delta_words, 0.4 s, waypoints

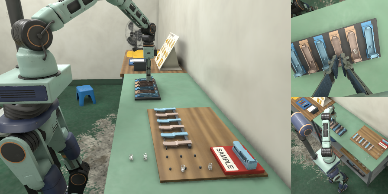R 17 362 1223, 0 100 -1, -4 1 100, 10. Base. Camera 435, 0 38 93, 100 0 0

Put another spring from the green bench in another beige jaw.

R down 8 near 1 tipaway 0 close 2 B501499500
